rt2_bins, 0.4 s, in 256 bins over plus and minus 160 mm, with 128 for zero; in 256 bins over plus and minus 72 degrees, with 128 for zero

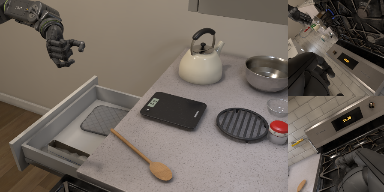R 446 16 390, 30 87 -39, 92 -37 -11, 81, tips 13 -10 103, 18 89 104, 3 90 105, -11 90 102, -24 88 86. L 503 378 484, 99 7 -11, -4 96 28, 20, tips 13 -17 90, 14 -62 91, 5 -37 62, -8 -34 55, -18 -33 50. Camera 964 -161 819, -38 74 -56, 89 45 -1

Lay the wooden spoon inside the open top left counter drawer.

0 128 128 128 128 128 128 0 128 128 128 128 128 128 128 128 128 128 128 128 128 128 128 160 149 123 75 138 145 189 128 128 128 128 128 128 128 128 128 128 128 128 128 128 128
